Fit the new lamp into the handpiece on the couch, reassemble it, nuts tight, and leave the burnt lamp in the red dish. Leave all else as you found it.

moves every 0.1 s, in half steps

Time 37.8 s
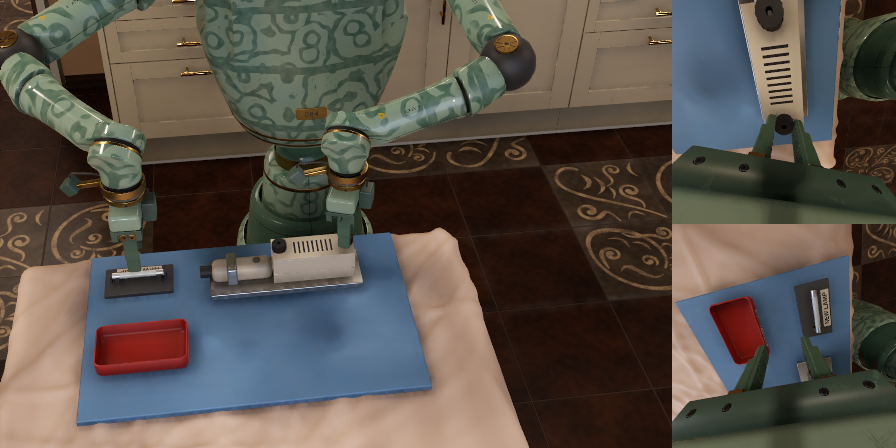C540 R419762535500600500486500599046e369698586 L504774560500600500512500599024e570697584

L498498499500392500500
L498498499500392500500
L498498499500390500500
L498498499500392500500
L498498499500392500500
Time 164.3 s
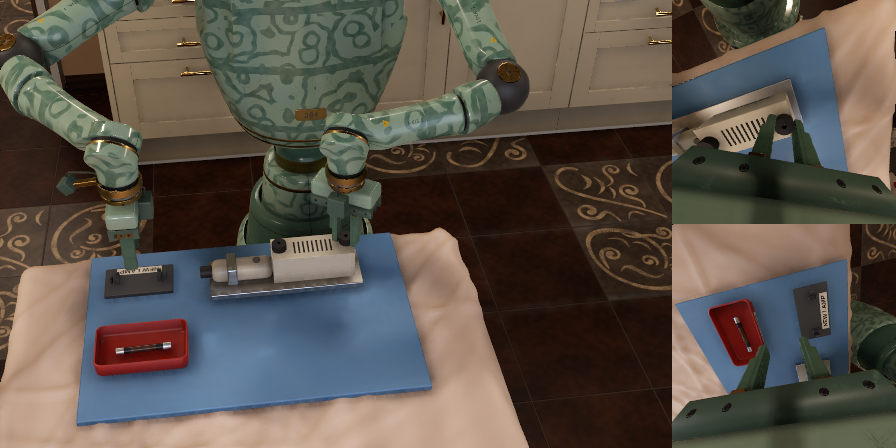C540 R418762535500600500485500599043e368701588 L503774560500600500591500458024e570713589

L503500503500556500500
L503500503502542501500
L503500503502538501500
L503500503502538501500
L503500503500542500500
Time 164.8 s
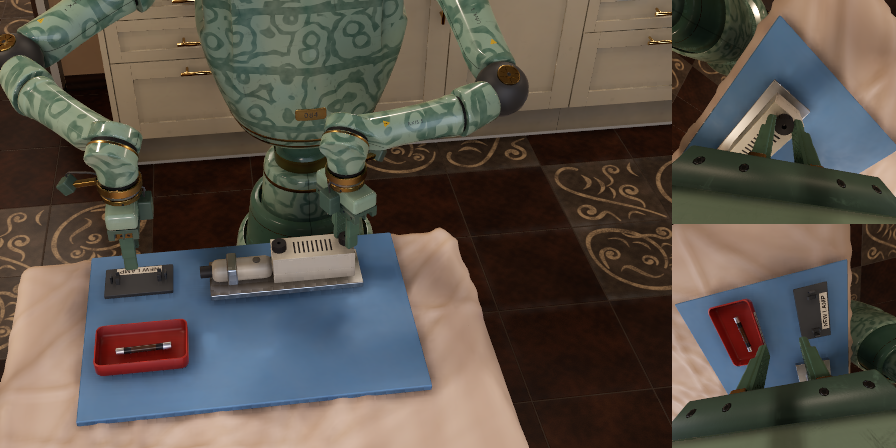C540 R418762535500600500485500599043e368701588 L503774560500600500555500417024e570714590

L503498503500554500500
L503496503502562501500
L503496503502544501500
hold
L504496501500502500500
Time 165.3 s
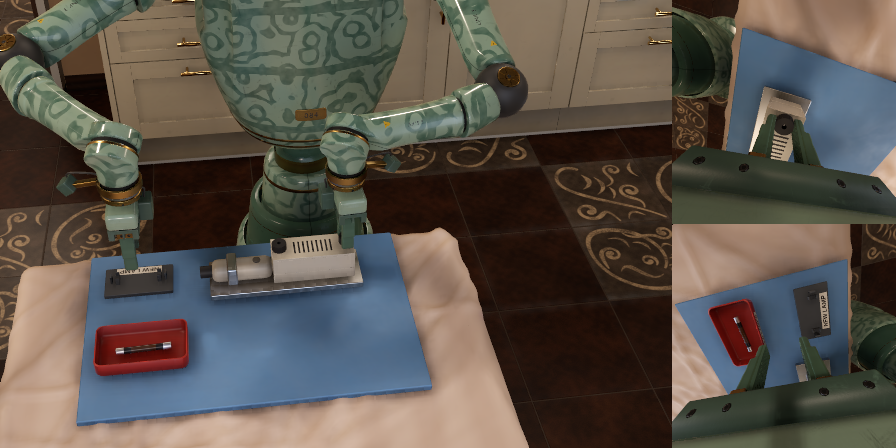C540 R418762535500600500485500599043e368701588 L503774560500600500519500402024e570715591

hold
L504496501500494500510
L502498501501468498500
L502500501501436498500e498500499
L500500500500410500500
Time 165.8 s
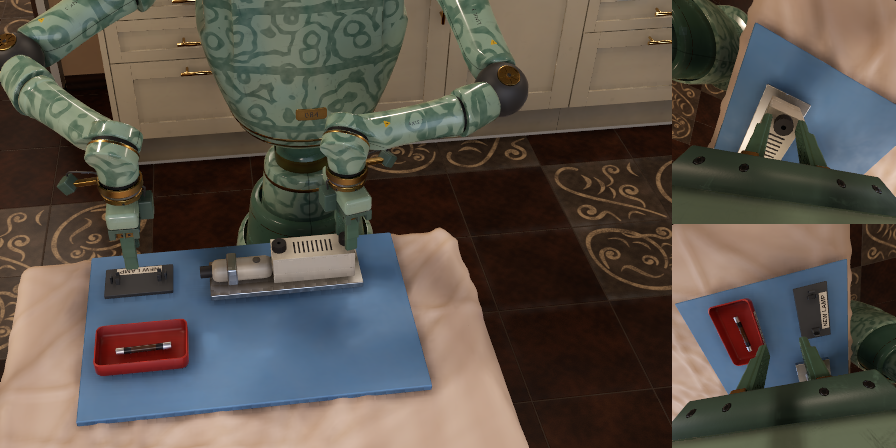C540 R418761535500600500485500599043e368701588 L504774560500600500535500406034e570715590

L499500502500392500500
L499498502500384500500
L500498500500384500500
L500500500499382497500
L500500500501382498500
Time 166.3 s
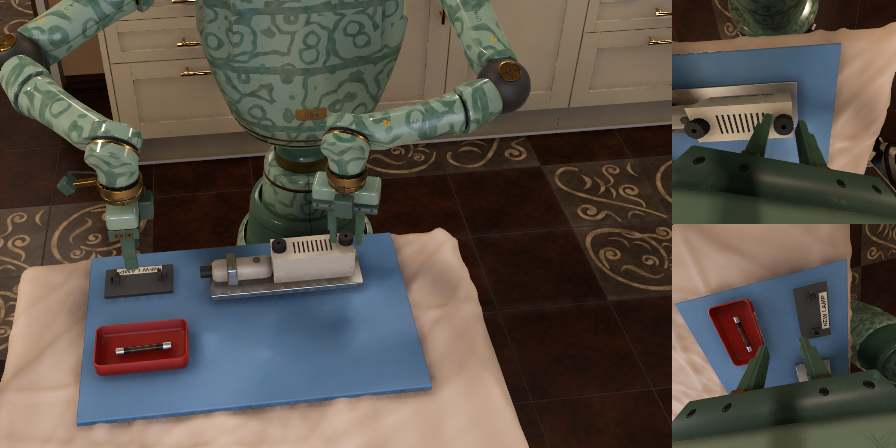C540 R418762535500600500485500599043e368701588 L504774560500600500599500483034e570712589

L499498502500382500500
L499498502498382499500
L500500500501384498500e501494498
L500498500500382500500
L499498502500382500500
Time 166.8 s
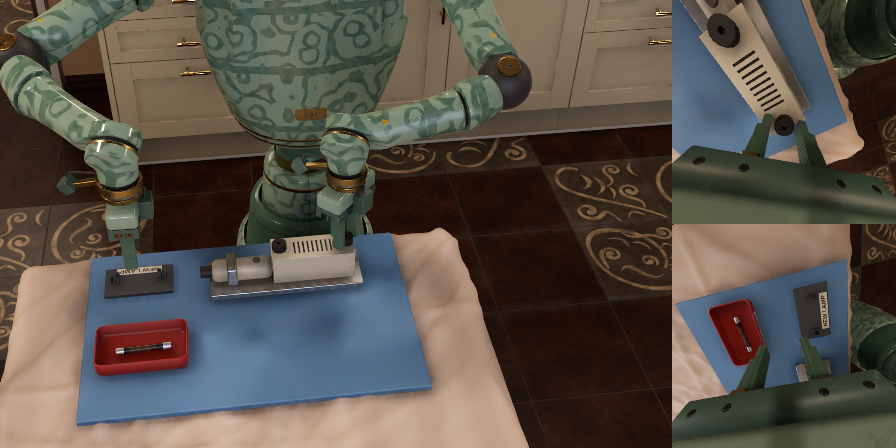C540 R418762535500600500485500599043e368701588 L503774560500600500549500587034e571709588

L500498500500382500500
L500500500501384498500
L500498500501384498500
L499498502500382500500
L499498502500384500500
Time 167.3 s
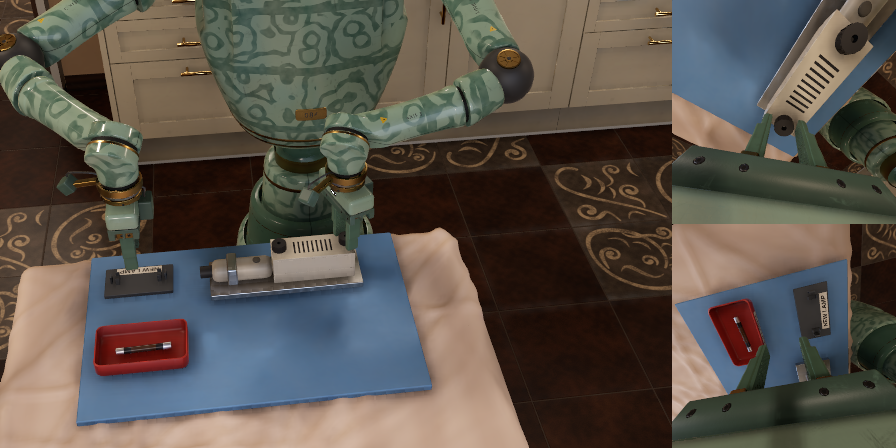C540 R418762535500600500485500599043e368701588 L503774560500600500443500582034e570705586

L499500502500382500500e499492497
L500500500501382498500
L500500500500384500500
L499498502500384500500
L501498503500382500500
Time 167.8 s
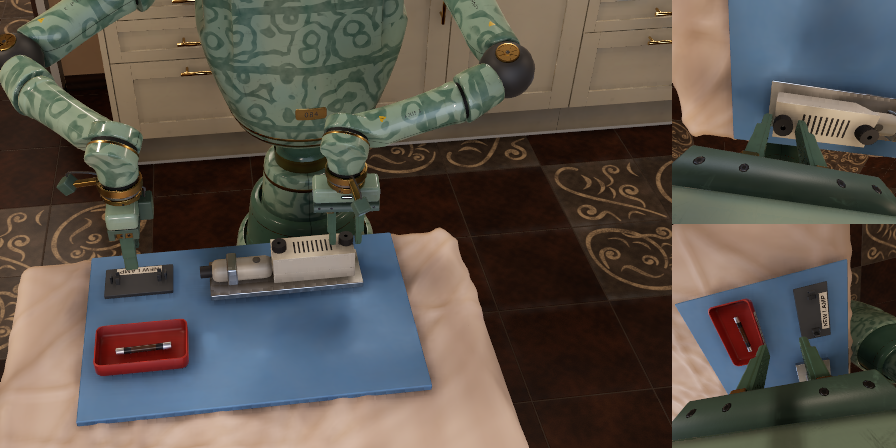C540 R418762535500600500485500599043e368701588 L503774560500600500401500485034e570701585

L500498500500384500500
L500500500500398500500
L500498500500424500485
L499498502500484500500
L500498500500546500500e501512503
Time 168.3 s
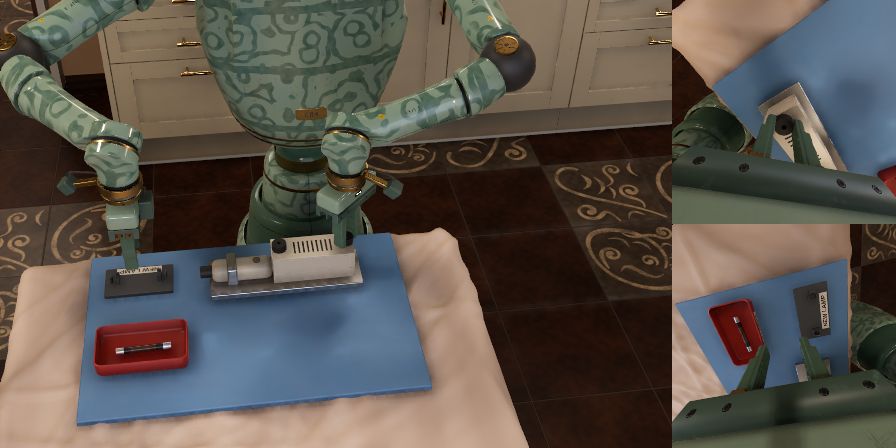C540 R418762535500600500485500599043e368701588 L504774560500600500436500423024e570698584

L500498500500590500500
L500500500499610502500
L500500500499616502500
L500500500500618500500
L500500500500618500500
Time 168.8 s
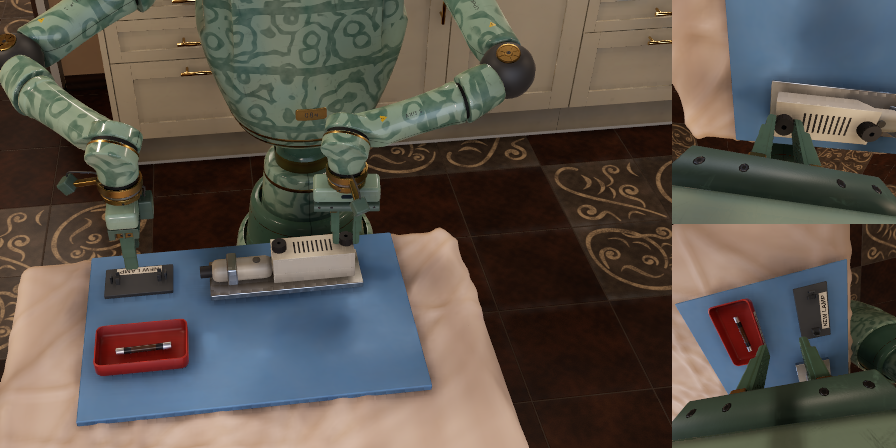C540 R418762535500600500485500599043e368701588 L504774560500600500401500511024e570702585

L500500500499618502500
L500500500499616502500
L500500500500616500500
L500500500500618500500
L500500500500618500500
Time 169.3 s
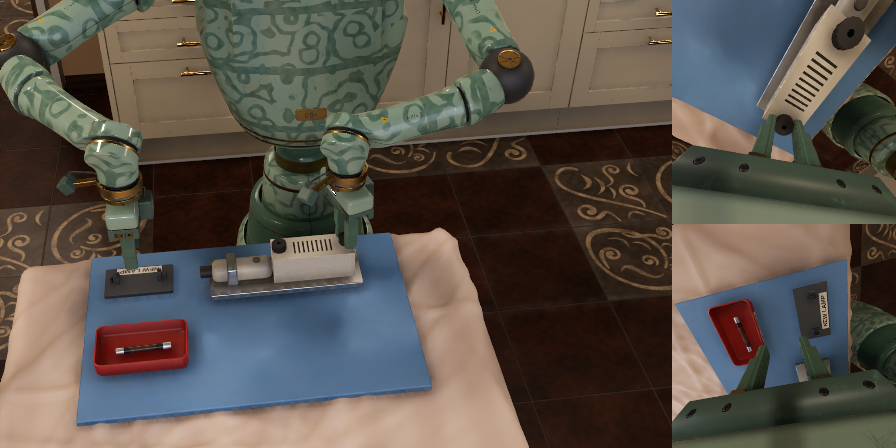C540 R418762535500600500485500599043e368701588 L504774560500600500467500594024e571706587

L500500500500618500500
L500500500500618500500
L500500500502618501500
L500500500502616501500
L500500500500616500500
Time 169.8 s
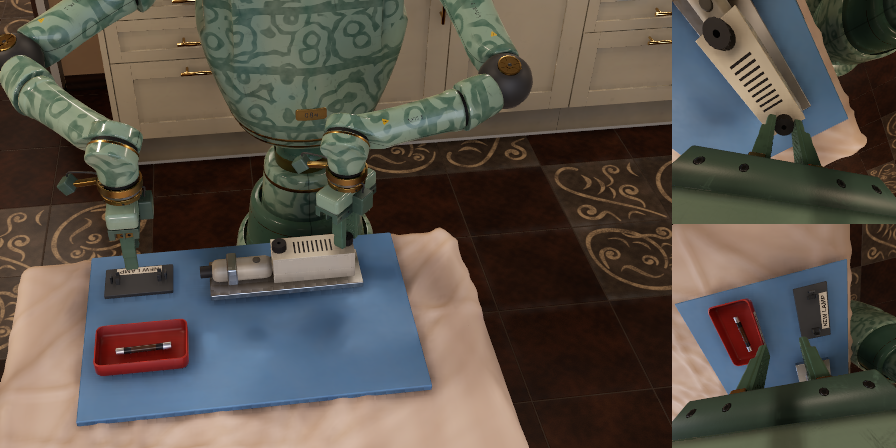C540 R418762535500600500485500599043e368701588 L504774560500600500562500579024e570709588

L500500500499618502500
L500500500499620502500e499520508
L500500500500618500500
L500500500499618502500
L500500500501616503500
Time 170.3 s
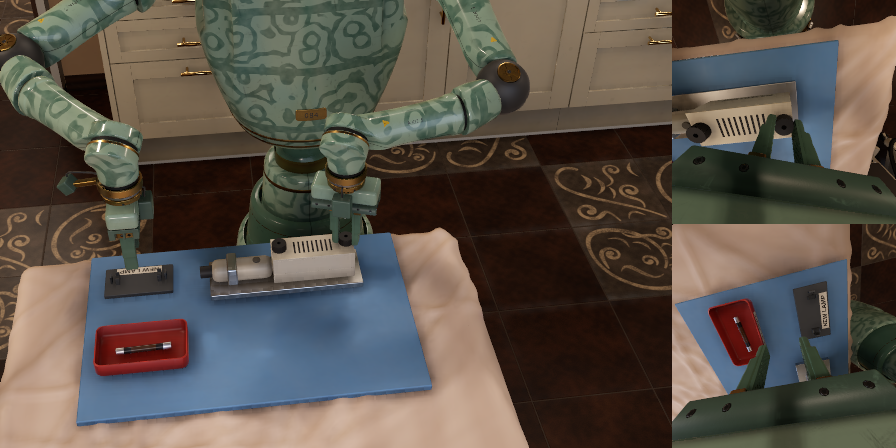C540 R418762535500600500485500599043e368701588 L503774560500600500595500467024e570713589

L500500500502616501500
L500502500500614500500
L500502500501600503500
L500500500502580501500
L500500500500548500500
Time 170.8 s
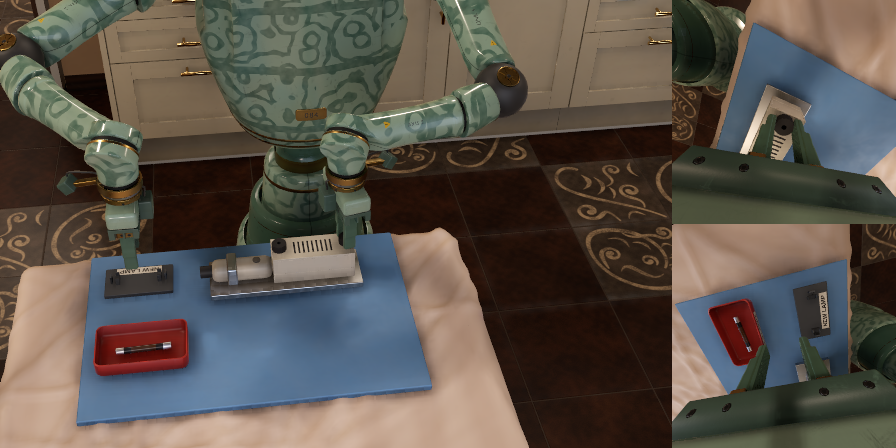C540 R418762535500600500485500599043e368701588 L503774560500600500526500404024e570715590

hold
hold
hold
L500500500500470500510
L502500501500436500500
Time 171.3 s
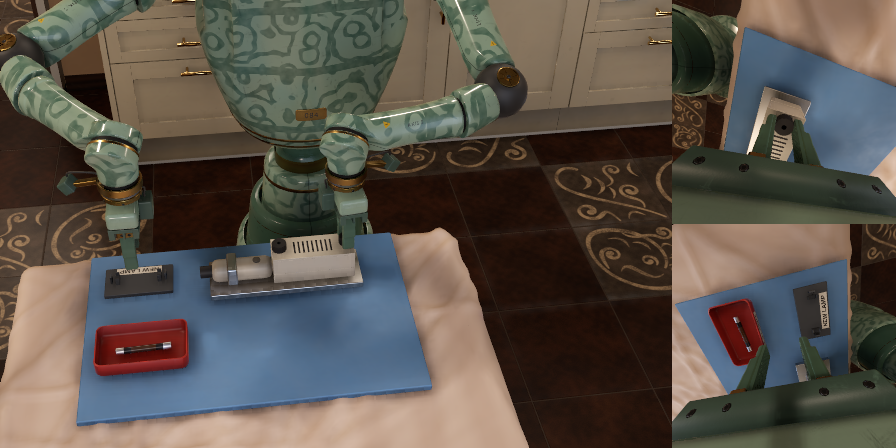C540 R418762535500600500485500599043e368701588 L503774560500600500528500404025e570715590

L502500501500408500500
L499500502500390500500
L499500502500384500500e501494498
L500498500500382500500
L500498500501382498500
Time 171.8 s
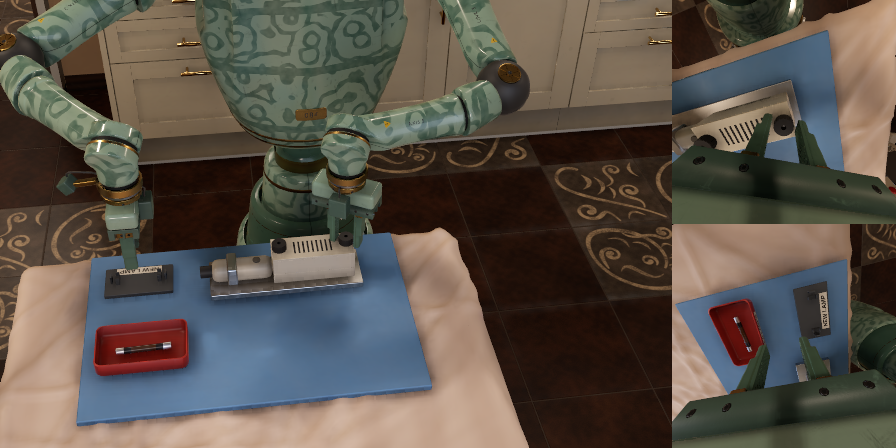C540 R418762535500600500485500599043e368701588 L504774560500600500596500473034e571713590

L499500502501382498500
L499500502498384499500
L500498500498382499500
L502498501501382498500
L500498500500384500500e499494497
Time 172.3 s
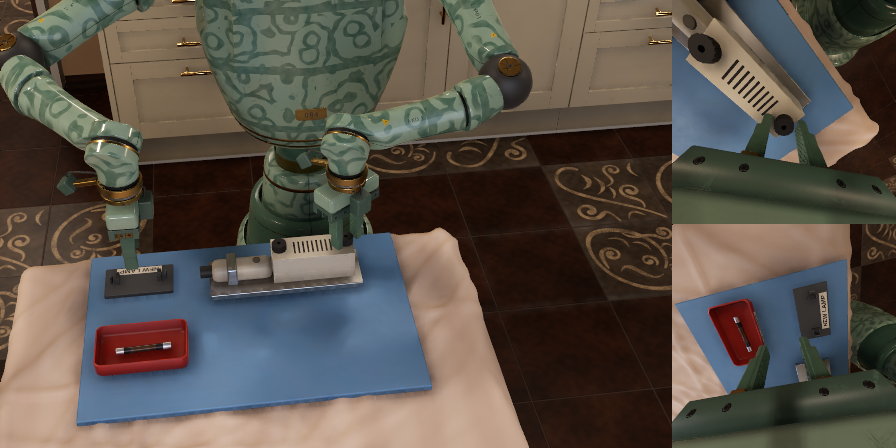C540 R418762535500600500485500599043e368701588 L504774560500600500567500574034e571709588

L499498502500382500500
L499500502500382500500
L500500500501382498500
L500498500501382498500
L499498502500382500500
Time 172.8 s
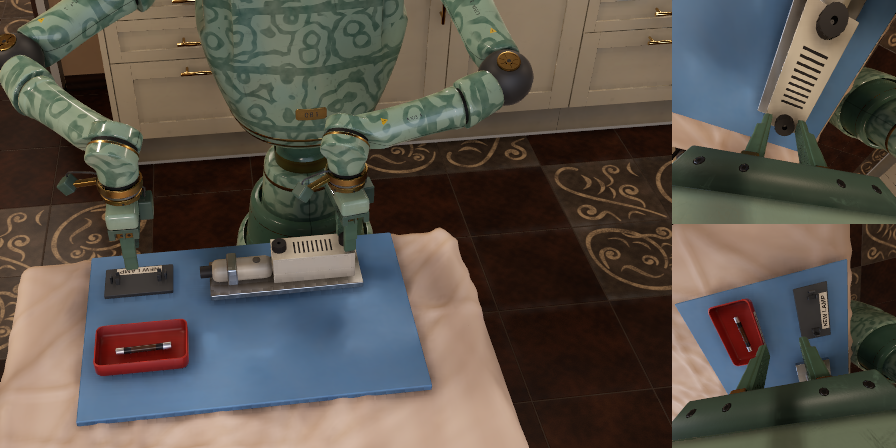C540 R418762535500600500485500599043e368701588 L504774560501600500462500593034e570706587

L499498502500382500500
L500500500500382500500
L500500500500382500500e500490496
L499498502500382500500
L499498502500382500500
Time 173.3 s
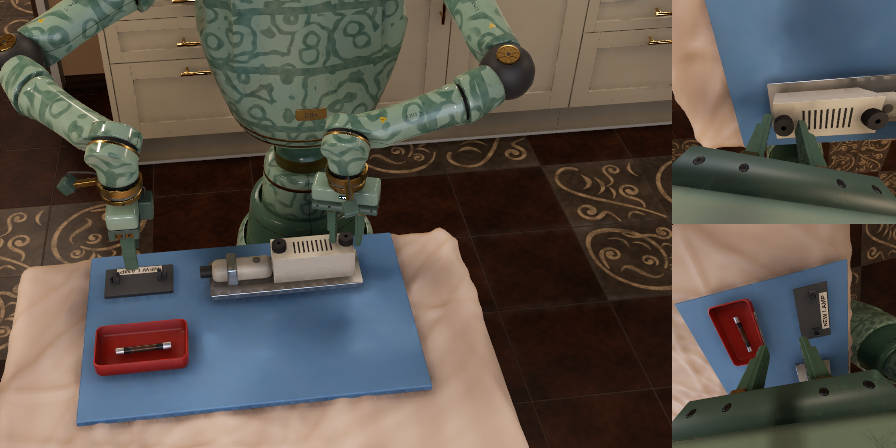C540 R418762535500600500485500599043e368701588 L504774560500600500400500506034e570702585

L499498502500382500500
L500498500501384498500
L500500500501400498500e499494497
L500500500500424500485
L502498501500484500500
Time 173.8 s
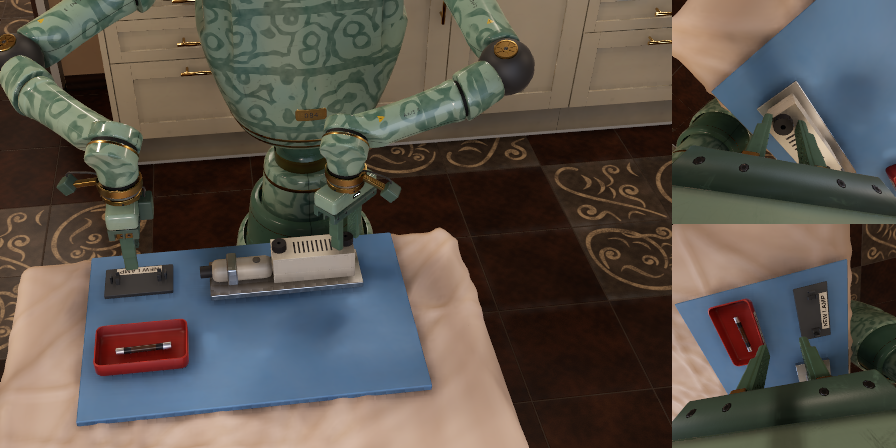C540 R418762535500600500485500599043e368701588 L504774560500600501438501422025e570700584

L500498500499546502500
L500498500499588502500
L500498500499608502500
L500498500499616502500
L500498500499618502500
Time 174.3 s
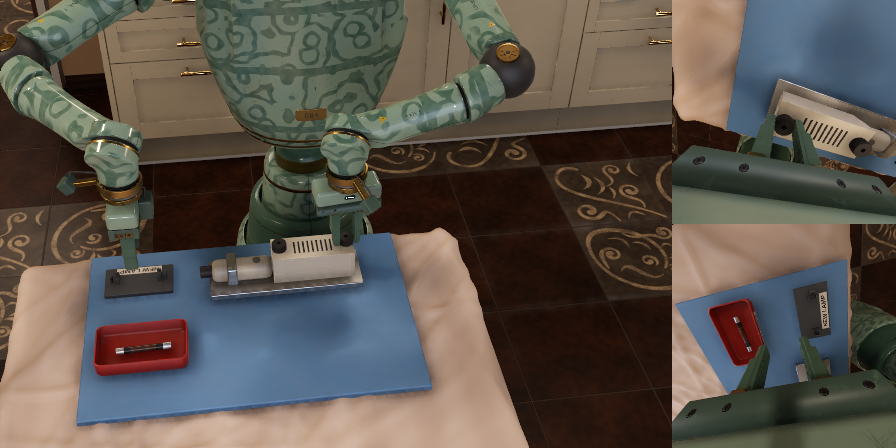C540 R418762535500600500485500599043e368701588 L504774560500600501401500488025e570702585

L500498500499618502500
L500498500499618502500
L500498500499620502500
L500498500500618500500
L500498500500618500500
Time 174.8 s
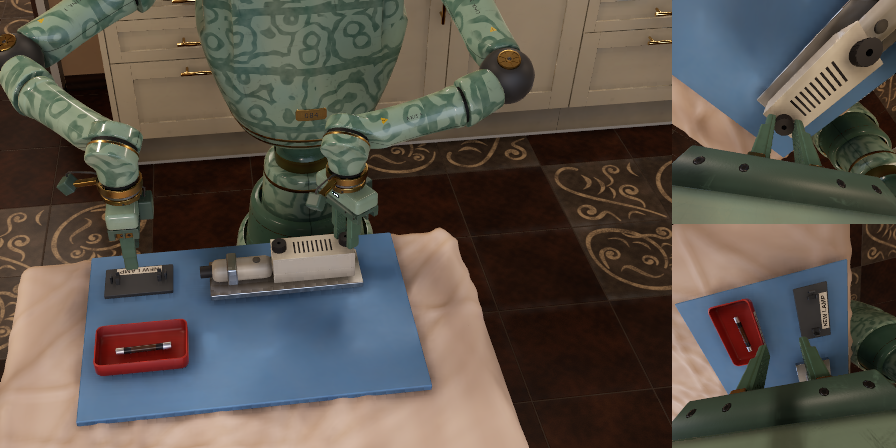C540 R418762535500600500485500599043e368701588 L504774560500600500446500584025e571706586

L500498500499618502500
L500498500499618502500
L500498500500618500500
L500500500500618500500
L500500500500618500500
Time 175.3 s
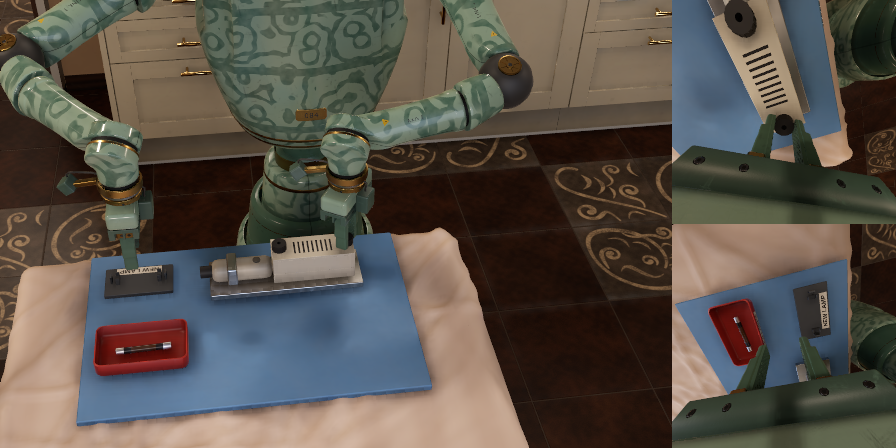C540 R418762535500600500485500599043e368701588 L504774560500600500553500585025e571709588

L499500502500616500500
L499500502500616500500
L499500502502618501500e499518508
L499500502502618501500
L499500502499618502500
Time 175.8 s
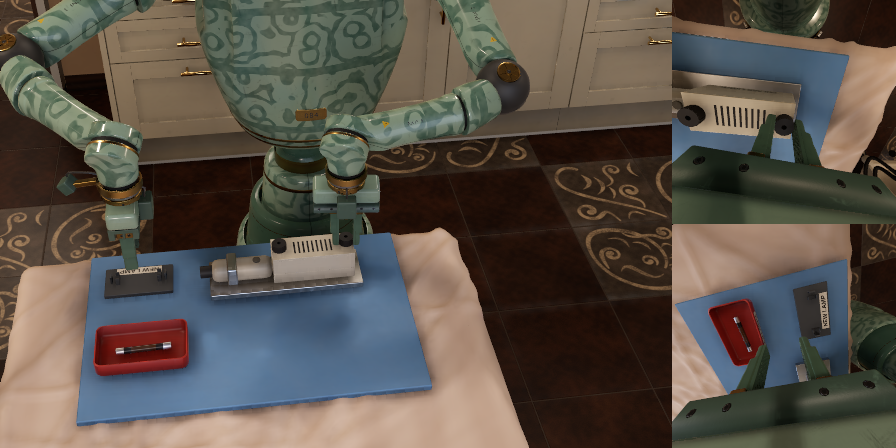C540 R418762535500600500485500599043e368701588 L503774560501600500599500489025e570713589

L501500503499616502500
L502500501502618501500
L502500501502616501500
L502500501502600501500
L502500501500582500500
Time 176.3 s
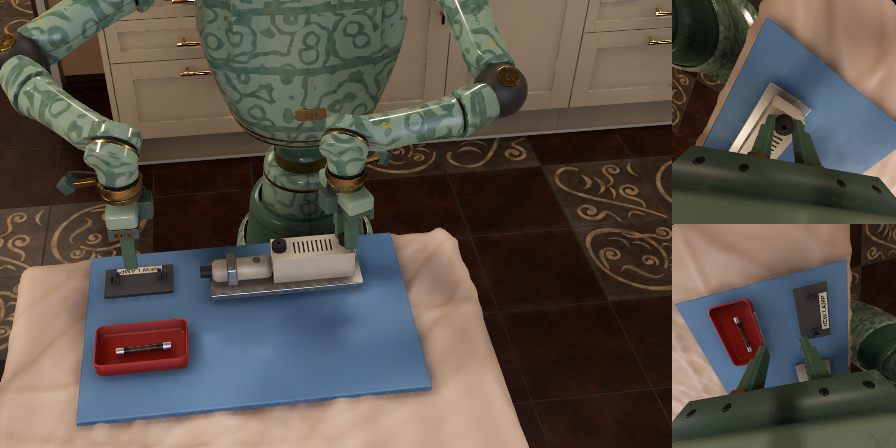C540 R418762535500600500485500599043e368701588 L503774560500600500540500408025e570715590

L502500501500548500500
hold
hold
hold
L502500501500468500510
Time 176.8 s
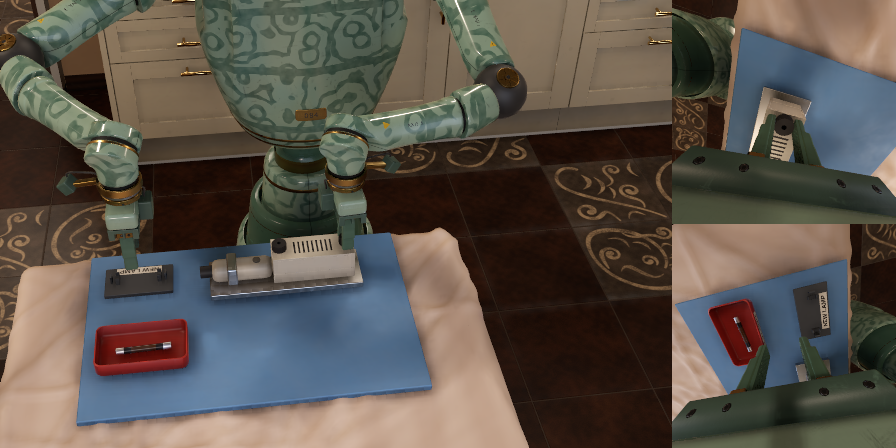C540 R418762535500600500485500599043e368701588 L503774560500600500519500402024e570716591

L502500501500434500509
L502498501500408500500
L500498500500390500500
L499500502500384500500
L499498502500384500500e501494498
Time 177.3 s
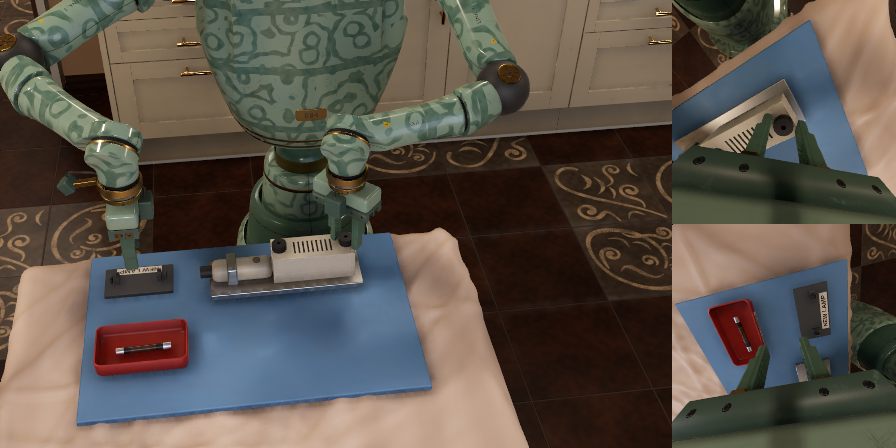C540 R418762535500600500485500599043e368701588 L504775560500600500588500452033e570713589

L499498502500382500500
L499500502500382500500
L500500500501384498500
L500498500501382498500
L500498500500382500500
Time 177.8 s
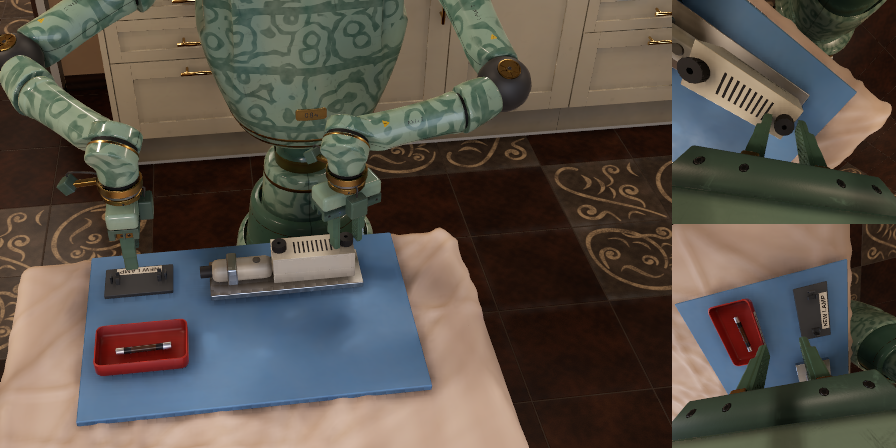C540 R418762535500600500485500599043e368701588 L504774560500600500582500557033e570710588

L499498502500382500500
L500498500501382498500
L499500502501382498500e499494497
L499498502498384499500
L502498501498382499500
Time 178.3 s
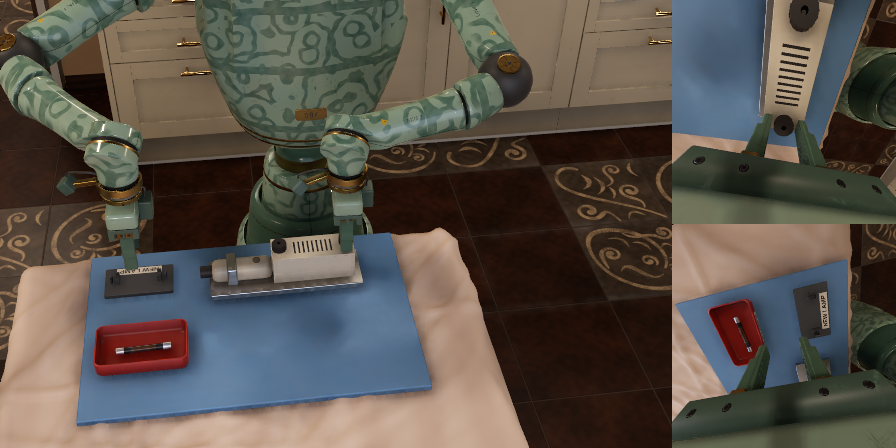C540 R418762535500600500485500599043e368701588 L503774560500600500484500599033e571707587

L500498500500382500500
L500500500502382501500
L500500500500382500500
L499498502500382500500
L499498502500382500500
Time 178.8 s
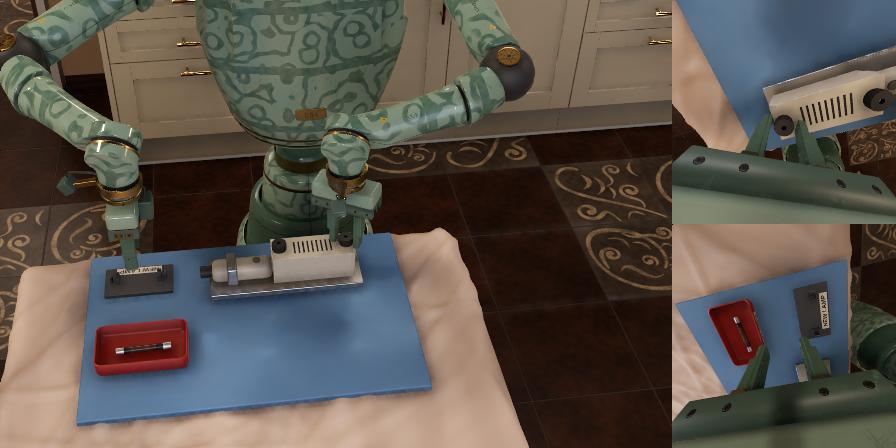C540 R418762535500600500485500599043e368701588 L504774560500600500404500529033e571703586

L500498500501382498500
L499500502501382498500
L499498502500384500500e501494498
L499498502500398500500
L500500500500426500485
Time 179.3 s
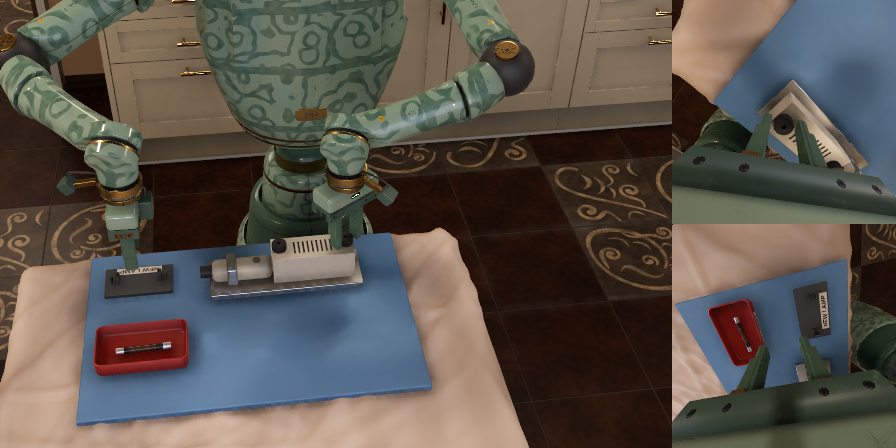C540 R418762535500600500485500599043e368701588 L504774560500600500429501430033e570700584

L500500500500486500500
L500498500499546502500
L500500500499588502500
L500500500499610502500
L500500500499616502500
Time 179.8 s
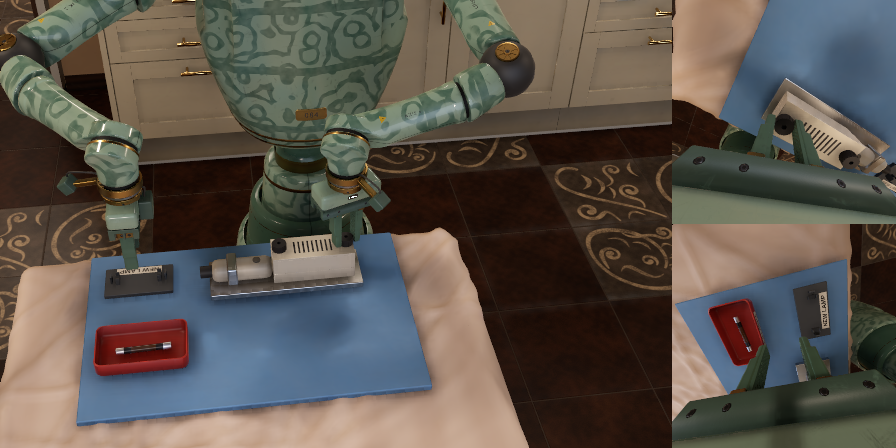C540 R418762535500600500485500599043e368701588 L504774560500600501410500456025e570702585

L500500500499618502500
L500500500499618502500
L500500500499618502500
L500500500499618502500
L500500500499618502500
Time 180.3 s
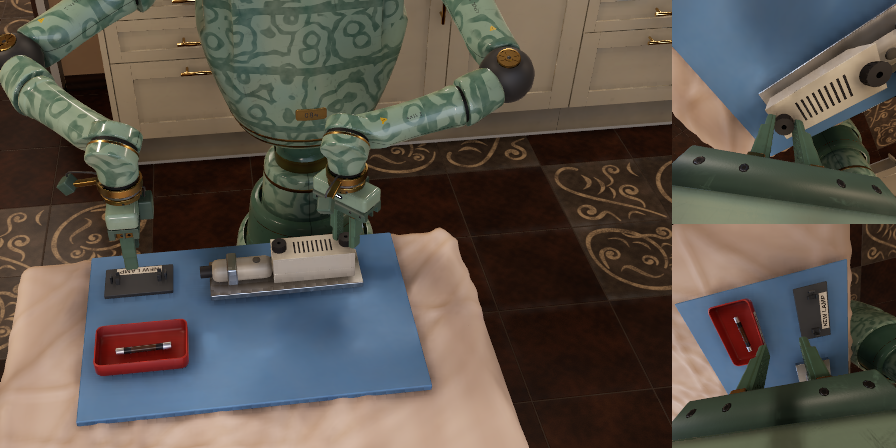C540 R418762535500600500485500599043e368701588 L504774560500600500429500570025e571705586

L500500500500618500500
L500500500500618500500
L500500500502618501500
L500500500502618501500
L500500500500618500500
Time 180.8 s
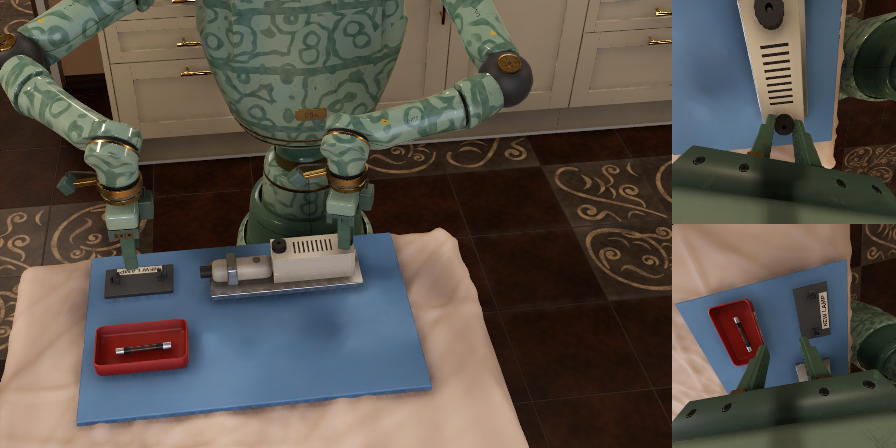C540 R418762535500600500485500599043e368701588 L504774560500600500532500595025e571708587

L499500502499620502500
L499500502501620503500
L499500502502618501500
L499500502500618500500e499518508
L501500503500618500500
